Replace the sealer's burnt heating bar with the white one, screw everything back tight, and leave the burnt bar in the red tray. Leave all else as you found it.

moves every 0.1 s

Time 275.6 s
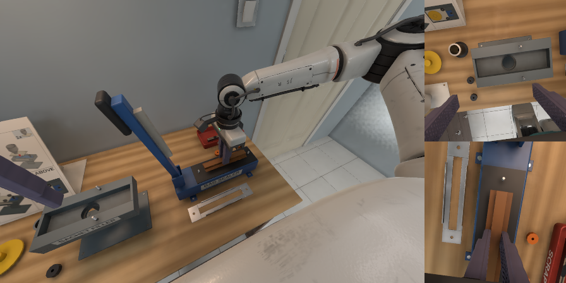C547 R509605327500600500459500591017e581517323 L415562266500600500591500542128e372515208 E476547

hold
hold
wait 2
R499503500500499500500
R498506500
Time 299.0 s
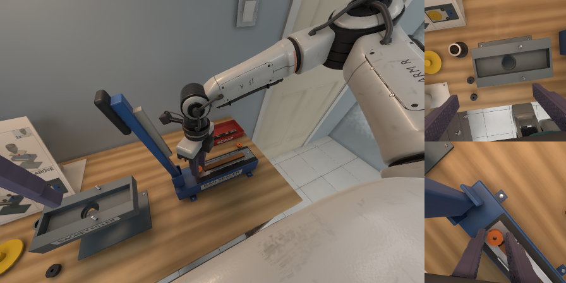C547 R487606317496600499541503591035e559511326 L415562266500600500591500542128e372515208 E476547

hold
hold
hold
hold
hold
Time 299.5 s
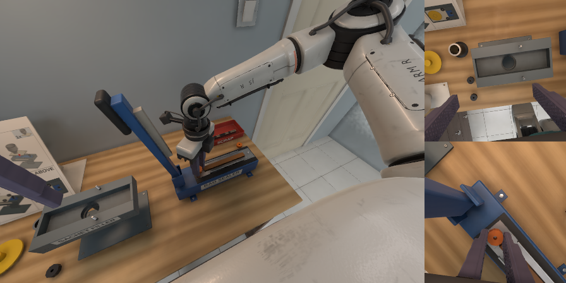C547 R487606317496600498542503591026e559511326 L415562266500600500591500542128e372515208 E476547

R500500501499523500500e498494498
R500500501498546499500
R500500501497554499500
R500500501497555500500
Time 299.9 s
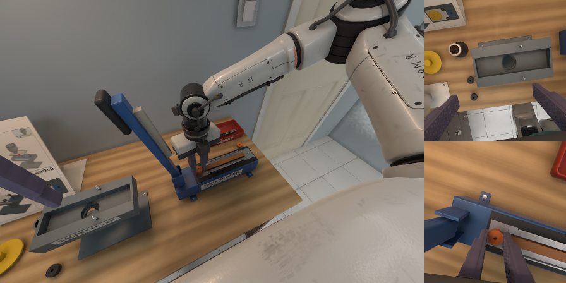C547 R487606317496600498588504547026e557508325 L415562266500600500591500542128e372515208 E476547

R500500501498555500500e497491497
R500500501498554499500
R500500501497554499500
R501500501497555499500e496489495
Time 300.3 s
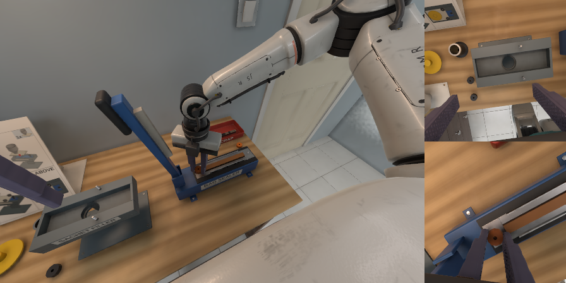C547 R486606317496600498594503466026e556505324 L415562266500600500591500542128e372515208 E476547

R501500501498555499500
R501500501498555499500
R501499501498555498500
R501499501497551498510e490487493
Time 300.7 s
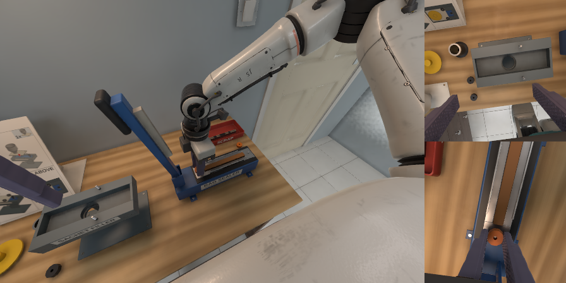C547 R486606317495600499539501408026e553499321 L415562266500600500591500542128e372515208 E476547

R501499501498531499509
R501500501499511499500
hold
R501500499500496499500
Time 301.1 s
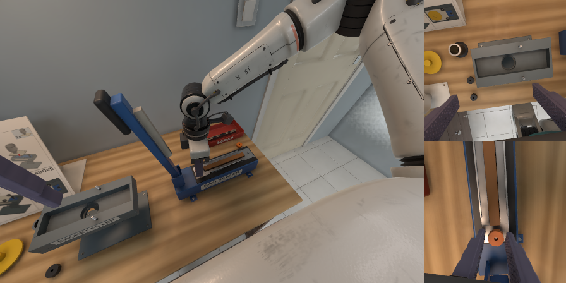C547 R486606317496600498522499402035e552497319 L415562266500600500591500542128e372515208 E476547

R500500499501476500500
R500500499501456501500
R500500500502447501500
R500500500503446501500
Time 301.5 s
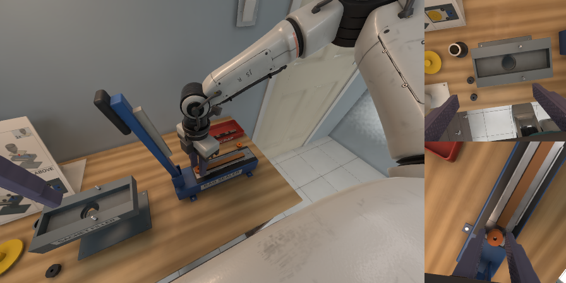C547 R486606317496600498577502436035e554501322 L415562266500600500591500542128e372515208 E476547

R500500500502446501500
R500500500502446501500e504509504
R500500500502445501500
R500500500503445501500
